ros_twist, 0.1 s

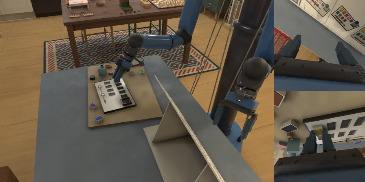R 581 -243 858, 49 -11 -86, 23 97 0, 20. L 435 353 929, 47 18 -87, 17 -98 -11, 94. Base. Camera 981 620 1505, -41 -67 -62, -85 53 -1

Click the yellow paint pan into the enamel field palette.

right_twist: {linear: {x: -0.003, y: 0.004, z: -0.045}, angular: {x: 0.00, y: 0.00, z: 0.00}}
right_gripper: {position: 0.000}
left_twist: {linear: {x: 0.000, y: 0.000, z: 0.000}, angular: {x: 0.00, y: 0.00, z: 0.00}}
left_gripper: {position: 0.094}
cmd_vel: {linear: {x: 0.000, y: 0.000}, angular: {z: 0.00}}
